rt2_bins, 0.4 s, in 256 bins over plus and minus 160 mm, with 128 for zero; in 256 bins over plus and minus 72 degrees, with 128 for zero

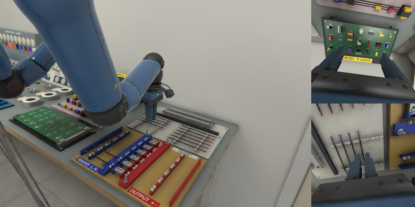R 534 -85 844, 0 0 -100, -100 -4 0, 13. L 551 239 985, 50 3 -87, -1 100 3, 94. Base. Camera -61 -505 1223, 76 51 -40, 58 -82 5

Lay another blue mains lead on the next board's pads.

0 128 128 116 128 128 128 219 128 128 128 128 128 128 0 128 128 128
